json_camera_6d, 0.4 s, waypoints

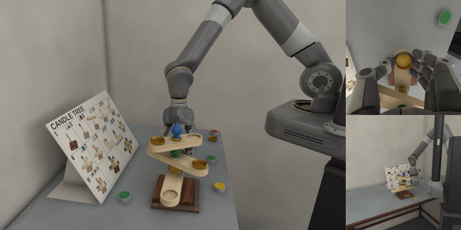R 22 129 909, 1 94 34, 99 4 -13, 41, tips 0 -33 176, 30 30 178, 0 32 179, -30 30 178. Base. Camera 544, 3 -94 -34
{"arm": {"position": [0.022, 0.129, 0.909], "rotation": [0.132, -0.339, 0.931, 0.991, 0.036, -0.127], "gripper": 0.041, "thumb": [0.000, -0.033, 0.176], "index": [0.030, 0.030, 0.178], "middle": [0.000, 0.032, 0.179], "ring": [-0.030, 0.030, 0.178]}, "base": [0.000, 0.000, 0.000]}

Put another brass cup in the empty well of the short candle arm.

{"arm": {"position": [0.023, 0.118, 0.906], "rotation": [0.136, -0.339, 0.931, 0.991, 0.037, -0.131], "gripper": 0.053, "thumb": [0.000, -0.039, 0.176], "index": [0.030, 0.035, 0.178], "middle": [0.000, 0.037, 0.178], "ring": [-0.030, 0.036, 0.178]}, "base": [0.000, 0.000, 0.000]}
